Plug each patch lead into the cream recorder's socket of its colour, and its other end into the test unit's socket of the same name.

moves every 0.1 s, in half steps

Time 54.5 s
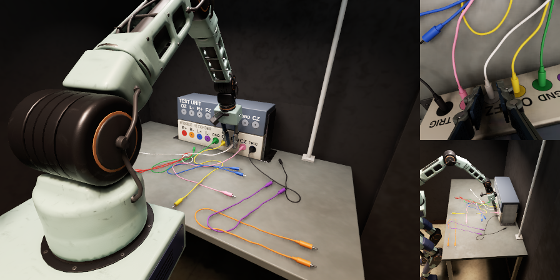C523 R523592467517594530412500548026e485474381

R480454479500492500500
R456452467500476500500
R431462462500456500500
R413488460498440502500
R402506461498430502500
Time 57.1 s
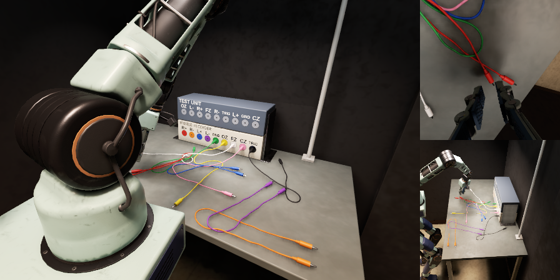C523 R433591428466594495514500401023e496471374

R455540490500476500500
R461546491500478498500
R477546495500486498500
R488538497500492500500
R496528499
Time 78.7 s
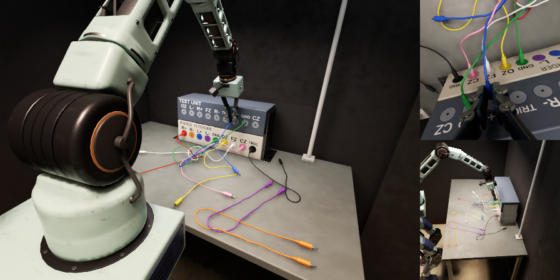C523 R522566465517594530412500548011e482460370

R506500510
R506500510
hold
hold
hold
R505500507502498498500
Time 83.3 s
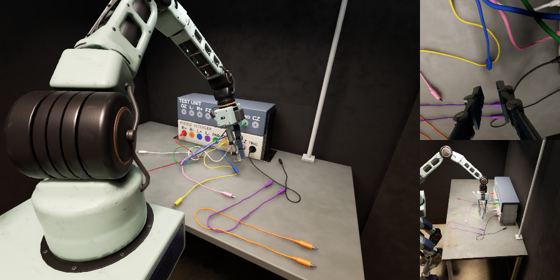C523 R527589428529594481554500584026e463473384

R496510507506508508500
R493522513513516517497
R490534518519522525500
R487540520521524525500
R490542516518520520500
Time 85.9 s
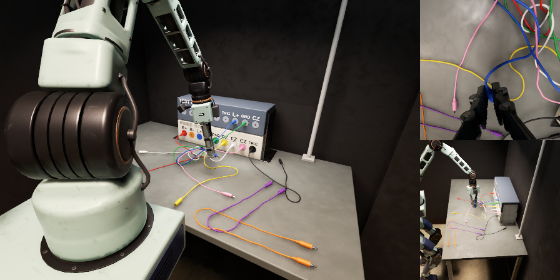C523 R499584427521598499504500600010e459455368

R451508591499428475500
R452508604505428477500
R454506611509430477500
R454506615513430478500
R454506615515430481500
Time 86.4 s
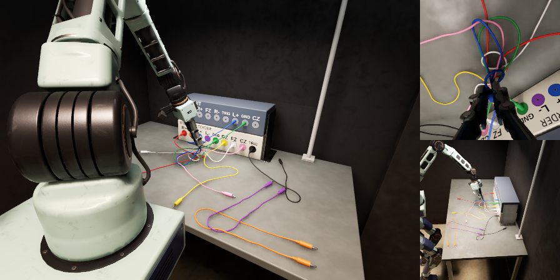C523 R486587456534591525440501580010e447463375

R456508613519432482500
R461512608520438486500
R478524587514454491500
R498536563509474496500
R509540541
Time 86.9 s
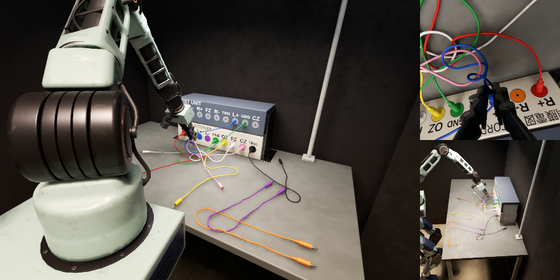C523 R479593480527583548412501548010e446473383

R511532525
R509516512
R505506503
hold
R500500498500500500500
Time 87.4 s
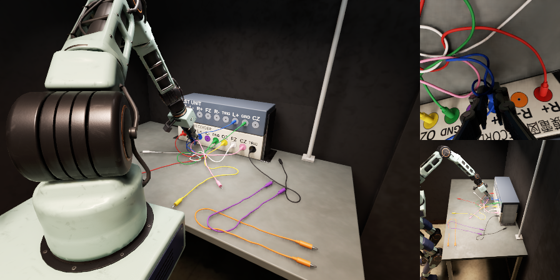C523 R480596482527583549412500548010e447477386

R500500500
R500500500500502500500
R497500493498512502500
R495500487495524503500
R493500484493534505500
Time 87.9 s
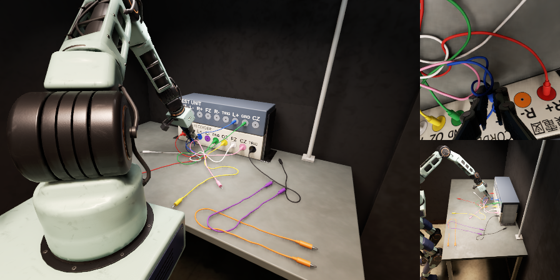C523 R480596480531585543419500559010e445477386

R493502484492538506500e485514505
R491502484494540507500e488516506
R493500484494540507500
R497500487494540507500
R498500489494538507500
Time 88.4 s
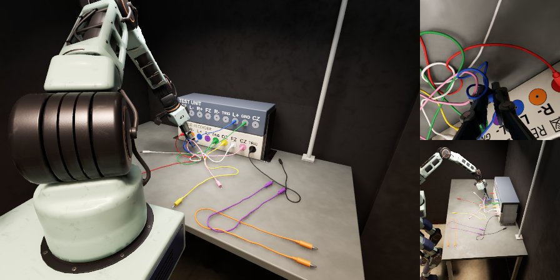C523 R478596476538589525446500584010e442482388

R500500492494538509500
R499500494496538509500
R501498494498538510500
R501498494498538510500
R501498494498538510500
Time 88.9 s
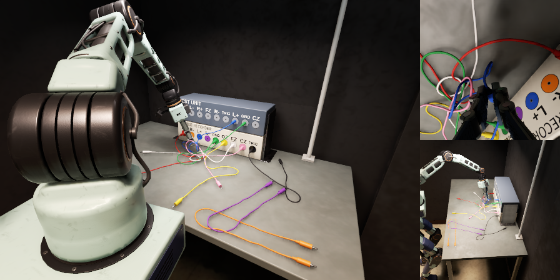C523 R479596474536593508480500598010e444488391

R501500494498538510500
R501500496500538510500
R501500496500538510500
R501498494500538508500
R499496494502538509500
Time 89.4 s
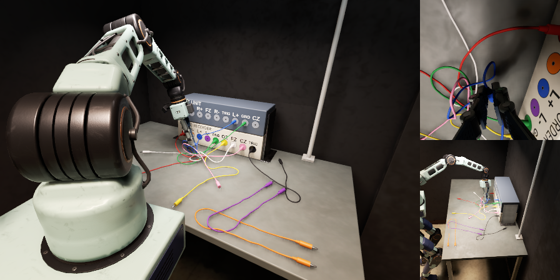C523 R479596472528596495517500599010e449495395

R497478493502534509500
R496458491503532507500
R492442490502522502500
R488434491500514500500
R490440491498508500500
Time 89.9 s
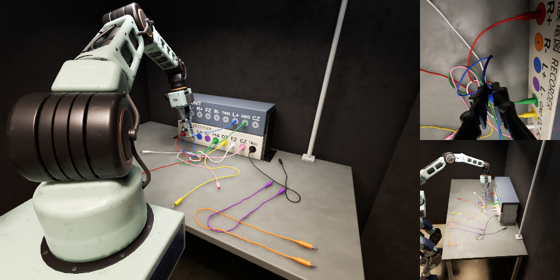C523 R477582470523597492538499593010e450490393

R493454494498506500500
R497474497
hold
hold
hold
hold
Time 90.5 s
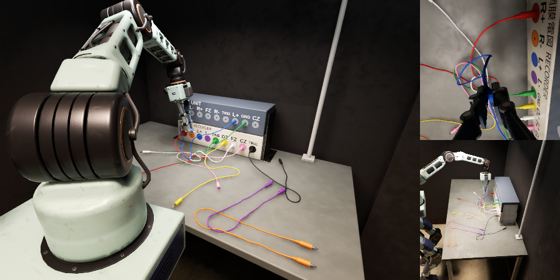C523 R476578470523597490540500592010e450487392

R500500502498488498500
R501500504497474493500
R501500506497460487500
R500500508497452485500
R500500510498450483500
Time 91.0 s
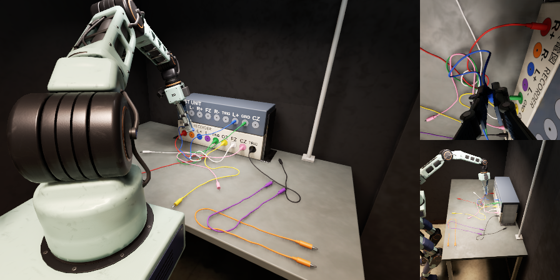C523 R476578471534594497508500600010e446485390

R502500511500450484500
R502500509502448484500
R502498509504448484500
R502502511505450485500
R504506511505450487500
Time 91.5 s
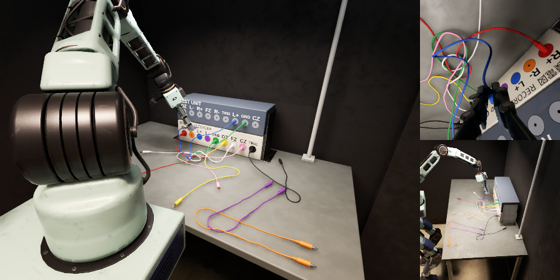C523 R477578474544588519461500592010e439477384

R506510512504450491500
R506516512504450493500
R508520512503452495500
R508522512503452497500
R509524514504454499500
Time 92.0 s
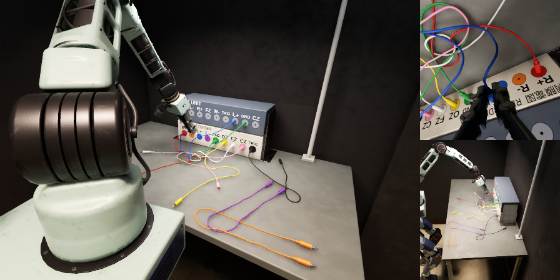C523 R478583478535584542423500564010e442470380

R509530514504458499500
R507540514502470498500
R507548516500484498500
R505546513
R504538511
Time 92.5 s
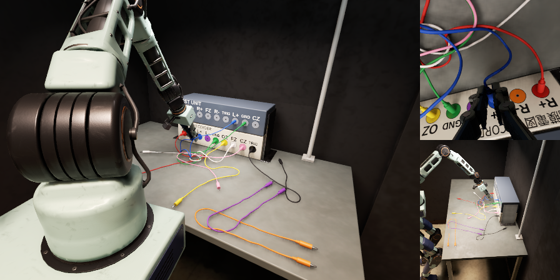C523 R480595481527583549412501548010e448475384

R503520507502500500500
hold
R500500498
hold
hold
R503500505
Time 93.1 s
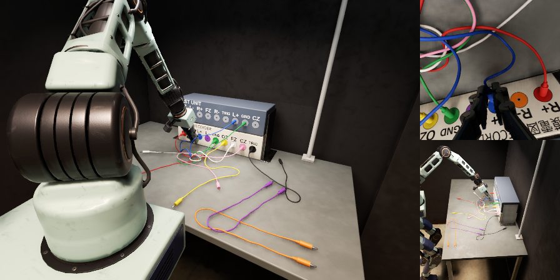C523 R480596482527583549412500548010e448477386

R504502511
R506502512
R506502512
R504500511
R506500512
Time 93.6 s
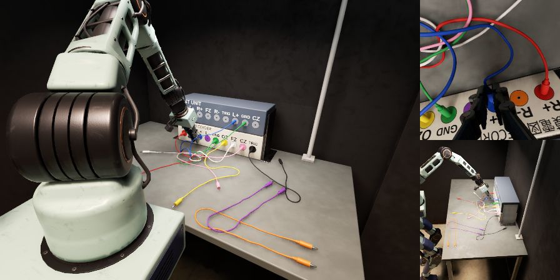C523 R482597484527583549412500548010e450479387

hold
hold
hold
R503500505
R505500507
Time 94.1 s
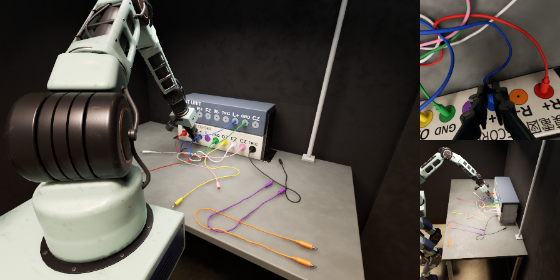C523 R482597485527583549412500548010e450479388

hold
hold
hold
R503500505
R504498509
R507498514502500498500
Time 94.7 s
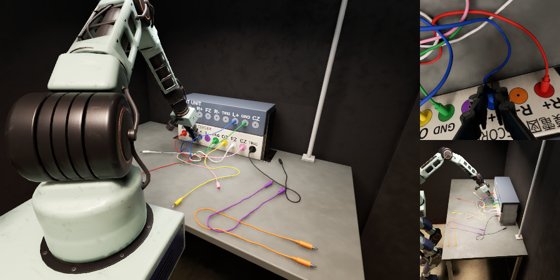C523 R482596486527583549412500548010e451479388

R510496519
R513496523504500499500
R515496526
R512494521
hold
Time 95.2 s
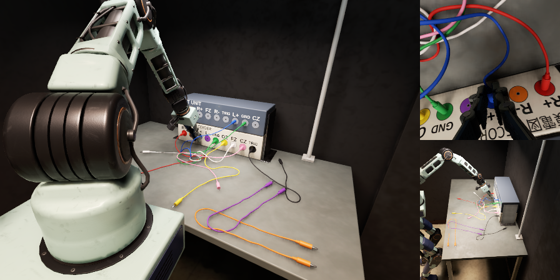C523 R483596487527583549412500548010e452481389

R507496514
R505498507504498499500
R502500500502500500500
R498500498500500500500
R499500496
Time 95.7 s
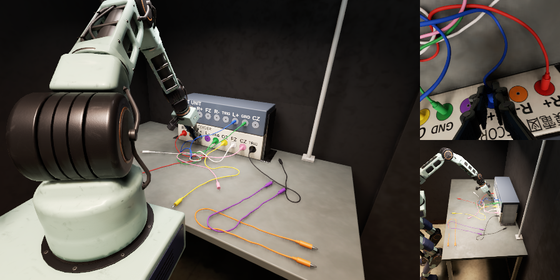C523 R483596487527583549412500548010e452480388

hold
hold
R499500496500500500510
R499500496500500500509
hold
hold
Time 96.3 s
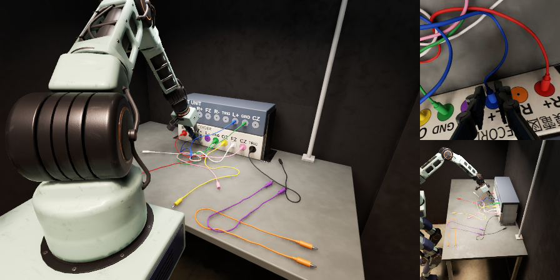C523 R483596487527583549412500548020e452480388

R495500493
R488502481
R483502474
R484502472
R490500479
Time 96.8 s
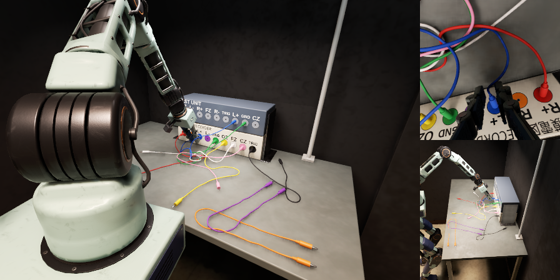C523 R480597482527583549412500548019e447477386

R494500490
hold
hold
R500500500500500500489
hold
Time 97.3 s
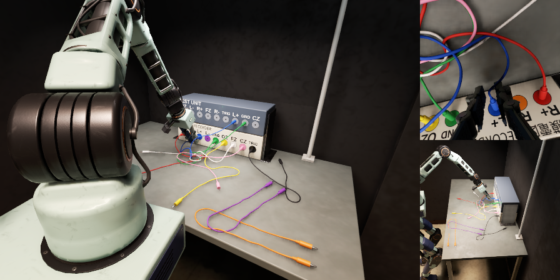C523 R479597481527583549412500548018e446477385

hold
hold
R503500505
R507500514
R512498521
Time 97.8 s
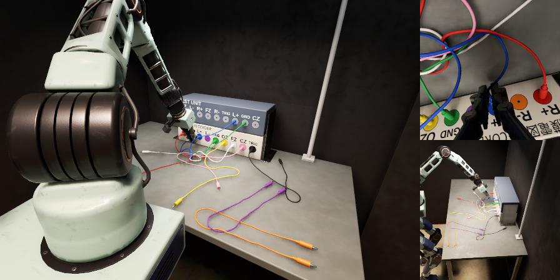C523 R480597482527583549412500548007e447477386

R512496521502500498500
R513492523507500497500
R517490533509500496500
R519488535
R519486535
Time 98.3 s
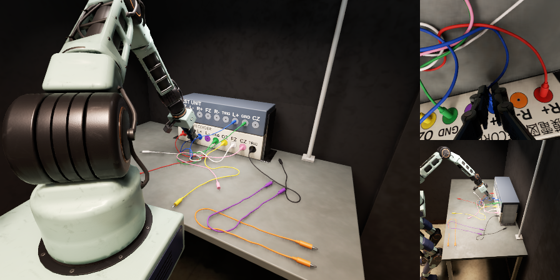C523 R481597483528582549412501548007e447479387

R519490535
R519494535
R516498530
R511498523506498499500
R509498516504500501500
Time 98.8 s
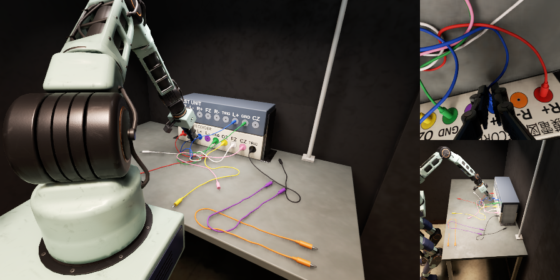C523 R481597483528582550412501548008e447479387

R506498510502500500500
R505498507
hold
hold
R505498507502500500518
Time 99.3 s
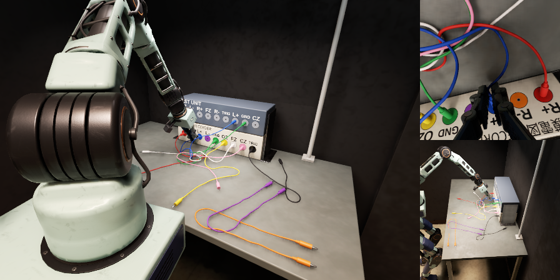C523 R481597483527583549412500548008e448478387

hold
hold
hold
R502502500
hold
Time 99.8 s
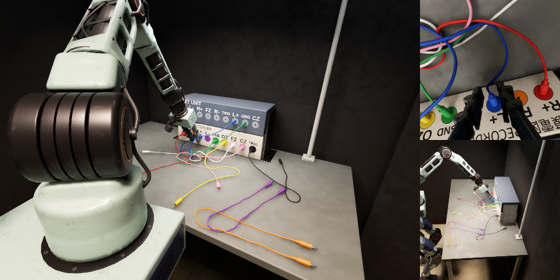C523 R481597484527582550412500548026e448478387

R497490495
R494468488
R495440485500508500500
R502414484498520500500
R516396493498538502500e493460470
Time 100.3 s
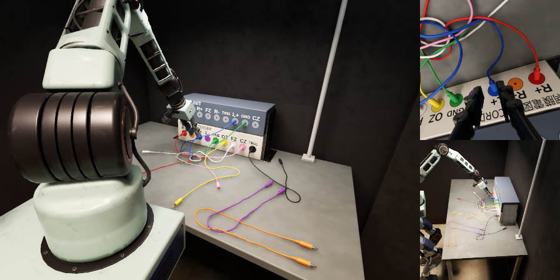C523 R481585481530582548416500554026e446471381

R532388503498558502500e495484487
R539396501497572503500
R537422484497576503500
R537448461497578505500
R536476440497580505500
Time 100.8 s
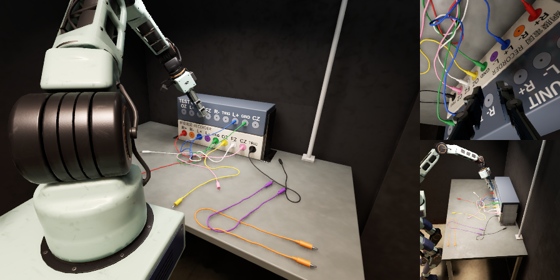C523 R490561477549585519464499593026e445471382

R531502425499580506500
R528522414499580506500
R528534404500578508500
R528544396502578509500
R524548393502578509500
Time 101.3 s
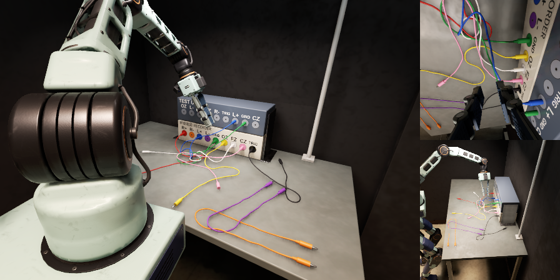C523 R498567453543589484537499593026e447475384

R523554388505580507500
R522554392506576508500
R523554390507578506500
R524554393507578506500
R522550402507570504500
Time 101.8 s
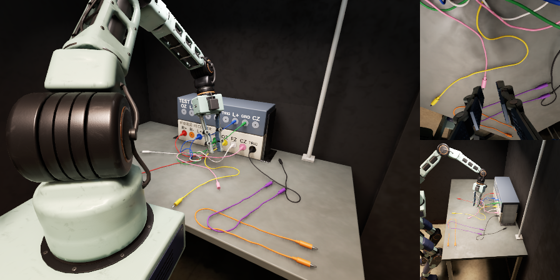C523 R505582423516593466591499542026e453471383

R517540418505558503500
R511526443504542501500
R508516467502526500500
R503508486
hold
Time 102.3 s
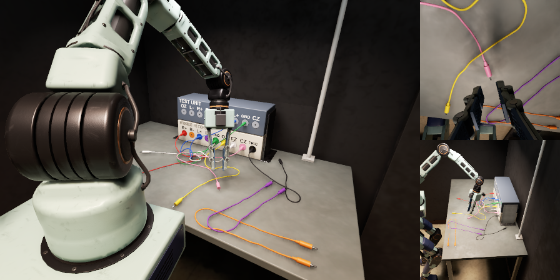C523 R508589409503594466600500508026e458470382

R500500500
hold
R500508500
R502524502
R501540504
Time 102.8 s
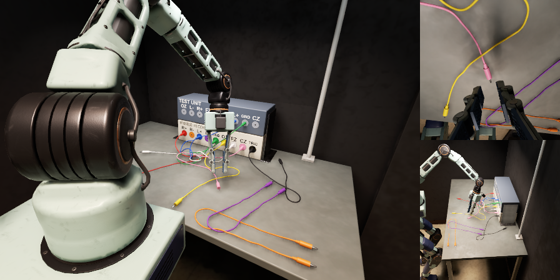C523 R508592409503594466600500509026e458471383

R501552504
R502552502
R502544502
R500532502
R500522500
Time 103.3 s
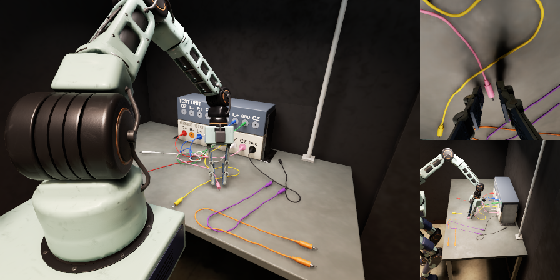C523 R508604410503594466600500509026e460479388

R500514498
hold
R500504500500498500490
R500504500500498500490
R498504500500500500475
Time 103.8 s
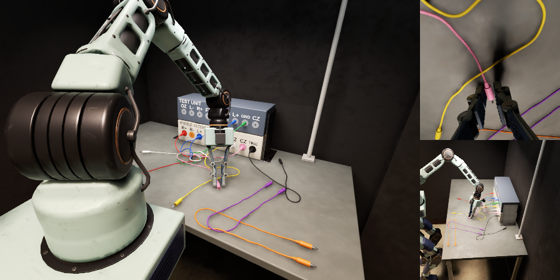C523 R509605410504594466600500510016e460479388

hold
hold
hold
hold
hold
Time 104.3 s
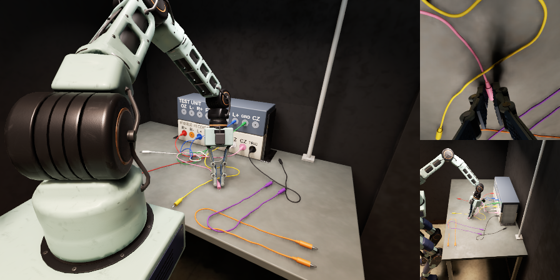C523 R508605410503594466600500510011e460479388

R503480503
R506454508
R510426510500496500500
R510416510500486500500
R503424495500462500500
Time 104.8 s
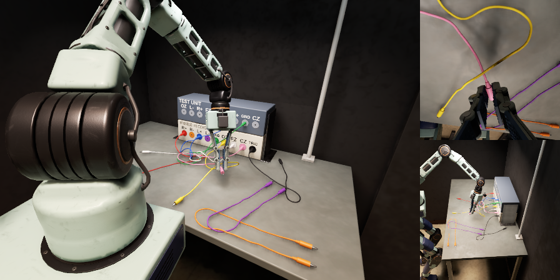C523 R510589412506594467598500518011e459472383

R495450478498440500500
R496468483498428500500
R505478497498424500500
R517480514498422502500
R525476526500424502500
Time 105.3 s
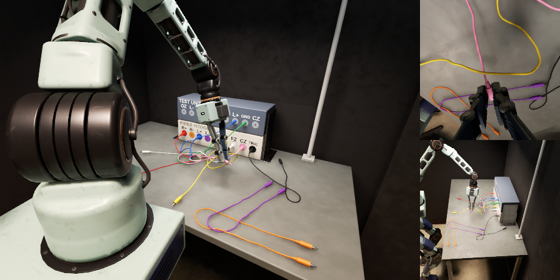C523 R512581411526594478564500577011e454459372

R531476536500424500500
R533474542500424500500
R536472547500424500500
R539470552502424500500
R539472552502424500500
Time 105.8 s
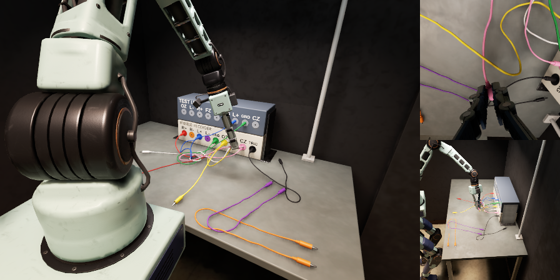C523 R522573423534594501497500600011e461453365

R538472552500424500500
R539472552500422500500
R539472552500424502500
R539472554500424502500
R537472555502424500500
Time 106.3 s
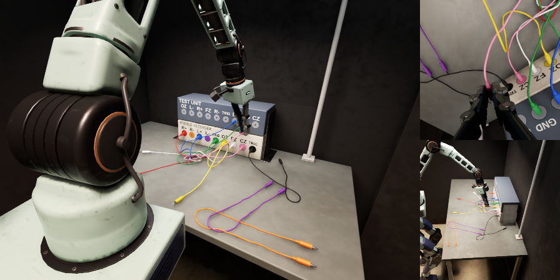C523 R532565438525594523432501573011e477450359

R537482554502434500500
R535496553502448500500
R527512545500470500500
R517518533500490500500
R509514516
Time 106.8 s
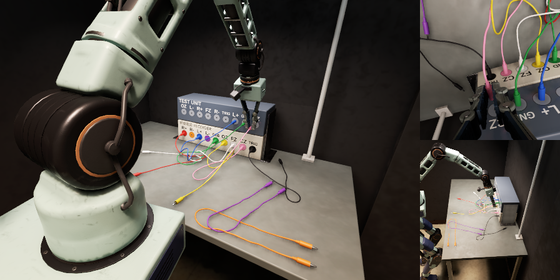C523 R539566450516594530412500548011e492457361

R503506505
hold
hold
hold
hold
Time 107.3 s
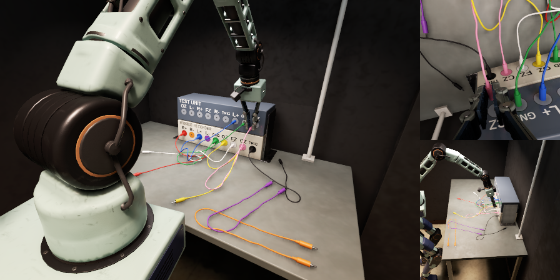C523 R540566450516594530412500548011e492457361

R506498508
R513496517500498500500
R512498519
R509500516
R509498514502500498500
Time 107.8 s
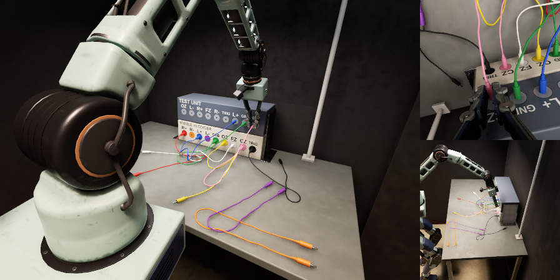C523 R542565454516594530412500547011e494460363

R509498516
R512498521504500499500
R513496525505500497500
R515496526
R516496530507500495500
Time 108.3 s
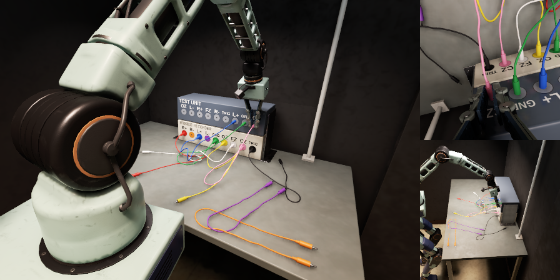C523 R544565456516594529412500547011e495462366

R515496526
hold
R507496514505500497500
R504498509
R502498502502500498500
